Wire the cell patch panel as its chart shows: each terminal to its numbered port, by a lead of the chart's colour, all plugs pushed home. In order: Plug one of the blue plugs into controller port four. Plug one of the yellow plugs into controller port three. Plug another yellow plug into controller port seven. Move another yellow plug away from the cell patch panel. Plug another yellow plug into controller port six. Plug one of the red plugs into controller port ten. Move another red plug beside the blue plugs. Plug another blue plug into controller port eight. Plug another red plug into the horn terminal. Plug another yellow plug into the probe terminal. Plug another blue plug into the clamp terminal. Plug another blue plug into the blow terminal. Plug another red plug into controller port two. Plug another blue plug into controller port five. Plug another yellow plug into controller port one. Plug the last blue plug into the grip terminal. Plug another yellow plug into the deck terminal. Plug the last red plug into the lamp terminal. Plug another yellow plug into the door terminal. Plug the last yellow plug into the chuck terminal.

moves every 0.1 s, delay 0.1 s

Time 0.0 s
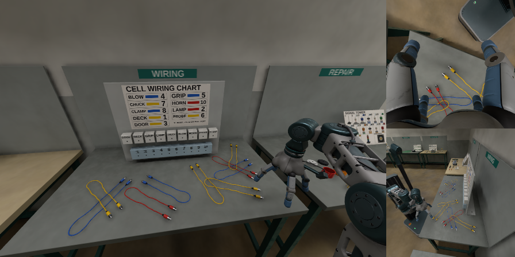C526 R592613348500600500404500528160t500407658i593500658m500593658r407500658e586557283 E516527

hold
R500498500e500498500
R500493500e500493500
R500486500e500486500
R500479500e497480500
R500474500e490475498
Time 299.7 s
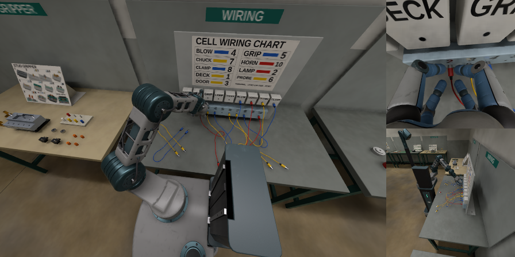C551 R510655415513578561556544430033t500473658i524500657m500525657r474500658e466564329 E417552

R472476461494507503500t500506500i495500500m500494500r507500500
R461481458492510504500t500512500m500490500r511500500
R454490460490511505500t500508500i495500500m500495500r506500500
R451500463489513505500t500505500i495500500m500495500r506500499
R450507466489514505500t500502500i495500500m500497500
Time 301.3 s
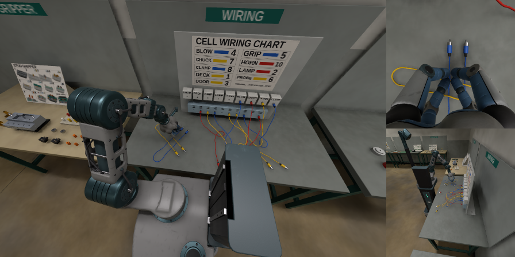C551 R467666380520594528517524405009t500486657i515500657m500514657r486500658e439554313 E417552

R510496515508500494500
R515500523511501492500
R518506528513501490500t500493500i506500500m500506500r494500500
R517514526512501490500t500492500i508500500m500508500r492500500e501519519
R513520519510500492500t500495500i505500500m500506500r494500500
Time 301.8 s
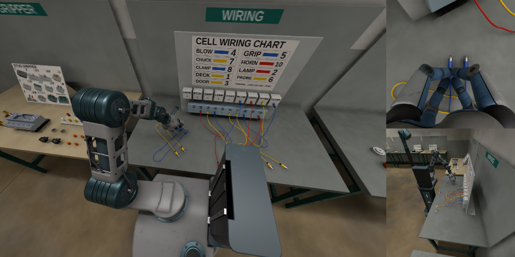C551 R473666389530586540519536409012t500484657i516500657m500516658r484500658e439557316 E417552

R507519510506500496500t500495500i505500500m500506500r494500500
R503515504503500498500t500499500i499500500m500499500r501500500
R500512500t500504498i493500497m500491497r509500497
R499510499t500503500i498500500m500498500r502500500
Rt500506497i490500495m500490495r510500495
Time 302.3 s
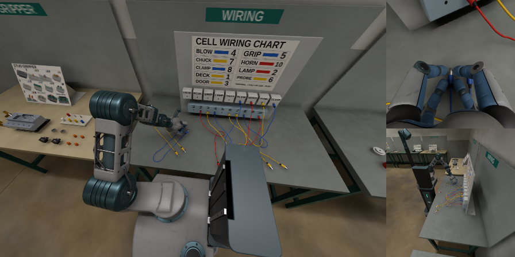C551 R477675394537580548522542412022t500479657i520500657m500519657r480500657e440564323 E417552

R500502500t500513494i479500489m500480489r520500489
Rt500514493i478500487m500478487r523500487
Rt500513493i481500487m500474483r526500483
R500501500t500512493i482500487m500472481r528500481
Rm500471480r529500480
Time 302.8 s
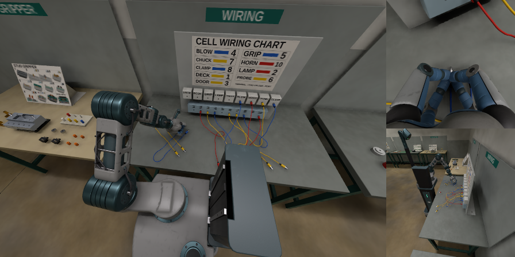C551 R477676394537580548522543412008t500488653i506500650m500515655r485500655e440565324 E417552

hold
hold
hold
hold
hold
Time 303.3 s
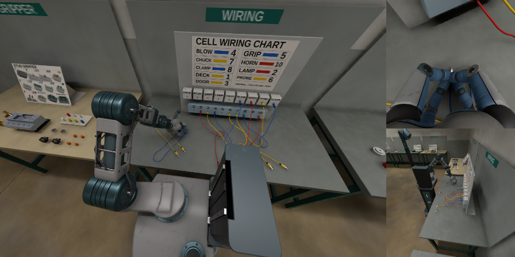C551 R477676394537580548522543412007t500489652i505500650m500515655r486500655e440565324 E417552

hold
hold
hold
hold
hold
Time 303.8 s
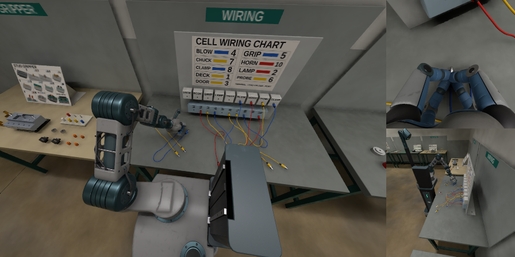C551 R477676394537580548522543412007t500489652i505500650m500514655r486500655e440565324 E417552

Rm500472481
hold
hold
hold
hold
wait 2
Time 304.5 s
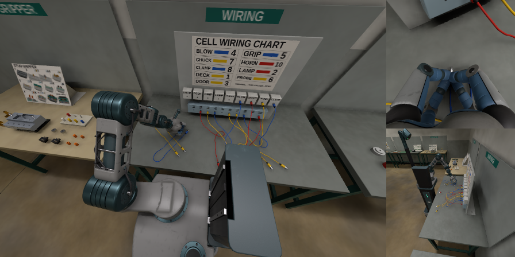C551 R477676394537580548522543412006t500489652i505500650m500514655r486500655e440565324 E417552

hold
hold
hold
Rr528500480
hold
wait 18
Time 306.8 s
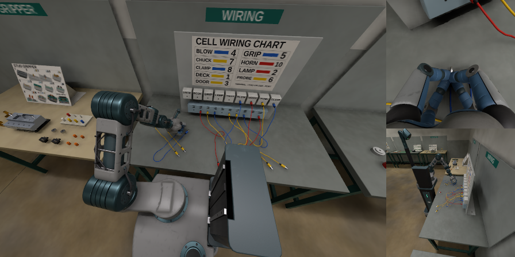C551 R477676394537580548522543412007t500489652i505500650m500515655r485500656e440565324 E417552

hold
hold
hold
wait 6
R500501500t500511493i484500489m500473481r527500481
R500500500t500503498i495500497m500484490r516500490
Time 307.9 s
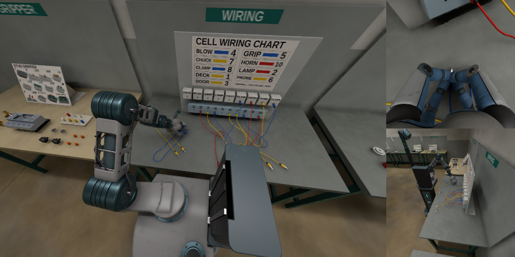C551 R477676394537580548522543412007t500489652i505500650m500515655r485500656e440565324 E417552

R500499500t500493503i510500505m500500499r500500499
Rt500492505i514500507m500505502r495500502
R500500500r494500502
R500502500t500500502i502500503m500505502r495500502
R500503500t500504500r498500501
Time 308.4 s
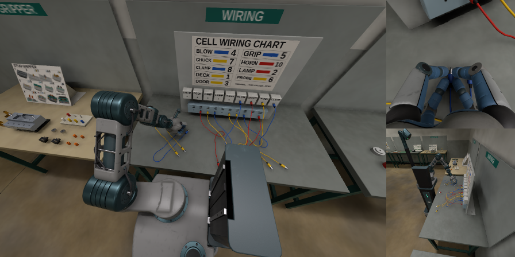C551 R477676394537580548522543412019t500481657i518500657m500519657r481500657e440565324 E417552

Rt500505500i496500501
Rt500501500i501500500m500500501
Rt500504497i492500496m500491496r509500496
Rt500511493i481500488m500479489r521500489
Rt500518488i471500480m500469480r531500480
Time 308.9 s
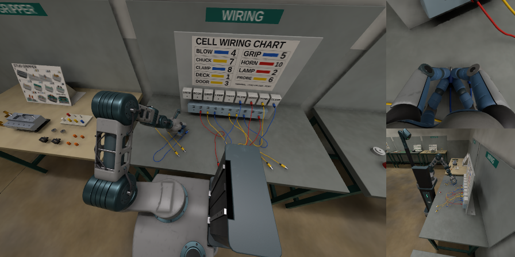C551 R477676394537580548522542412012t500487655i512500655m500518657r482500657e440565324 E417552

Rt500517489i474500481m500469479r531500479
hold
Rt500515491
hold
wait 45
R500496500
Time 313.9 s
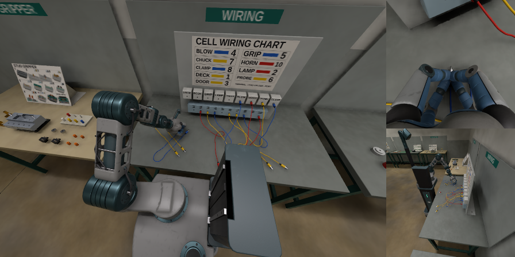C551 R477676394537580548522543412006t500490653i507500653m500515655r485500655e440565324 E417552

R500490501
R500483500
R502477500500499500500
R510469500500497500500
R521464499499495500500
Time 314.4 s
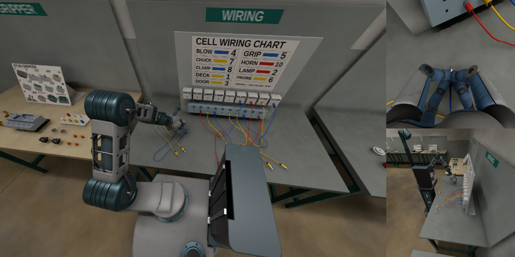C551 R477668394536580549523543413006t500490653i507500653m500515655r485500655e440562321 E417552

R537466499499492501500
R549471499499489501500
R558477499500488501500
R560482500500487500500
R562487502501487500500
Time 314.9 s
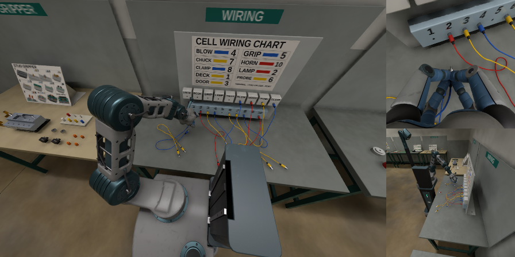C551 R499653394527580553537542417006t500490653i507500653m500515655r485500655e449555313 E417552

R563492504501487500500
R563496505502487500500e547518514
R562501508502487500500
R561507512502488500500
R557513517502488500500
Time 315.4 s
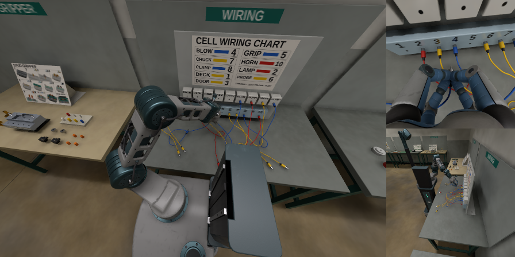C551 R531650397514580559556543429006t500490653i507500653m500515655r485500655e471560320 E417552

R546519519502491500500
R532522521503493500500
R517520519
R508515515501498499500
R502508508
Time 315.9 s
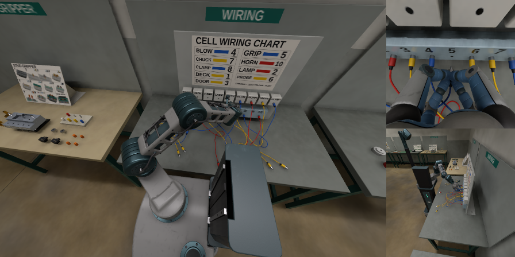C551 R548659406506578562564544438006t500490653i507500653m500515655r485500655e494574330 E417552

hold
hold
hold
hold
hold
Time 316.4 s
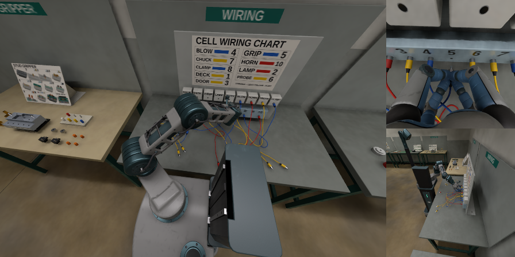C551 R549660408507578562565544438006t500490653i507500653m500515655r485500655e495576332 E417552

hold
R501500506500501501500
R501501511
R501501511501501500500
R501500508
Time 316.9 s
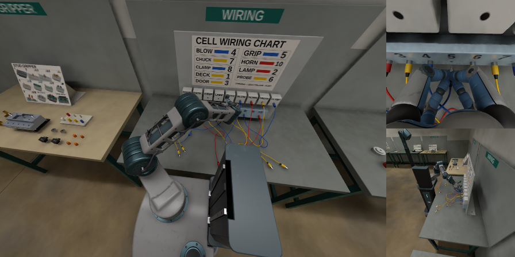C551 R549661411506578562564545437006t500490653i507500653m500515655r485500655e496576333 E417552

R501499505
R502499505
R501498506
R500496506500500500500
R501496507
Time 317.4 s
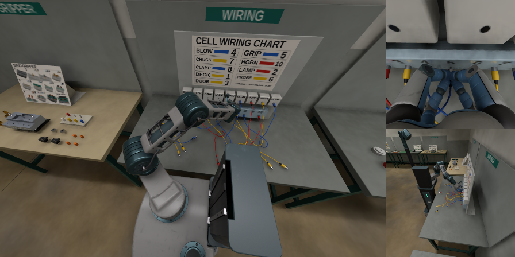C551 R549660413507578563564545437006t500490653i507500653m500515655r485500655e496577335 E417552

R501496508
R501497509
R501497510
Rm500471480
hold
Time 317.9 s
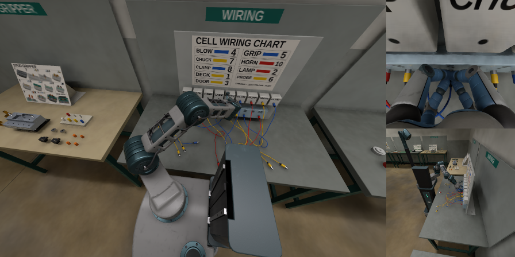C551 R550660415507578562563544437006t500490653i507500653m500515655r485500655e497577337 E417552

hold
hold
hold
hold
hold
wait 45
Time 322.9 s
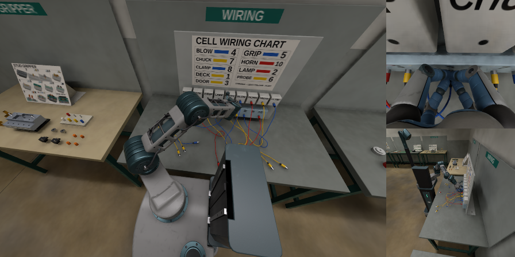C551 R550660415507578562563545437006t500490653i507500653m500515655r485500655e497577337 E417552

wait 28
R500499503501500500500
R500500500i477500483r529500480
R500500499500500500500t500510495i485500490m500478487r522500487
Rt500499500i500500499m500493496r507500496
Rt500491504i512500504m500504502r496500502
Rt500491503i512500504m500506502r494500502
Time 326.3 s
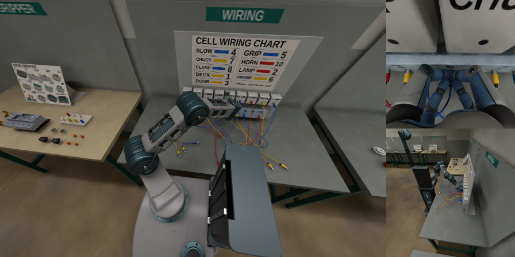C551 R550660415507578562563545436008t500488654i509500654m500516655r485500655e497577336 E417552

Rr494500502
R500500499t500493501i508500502m500508502r491500502
R499494496t500493501i507500501m500505501r492500501
R498487491t500492501i508500501r494500501
R496483486497497498500r499500500
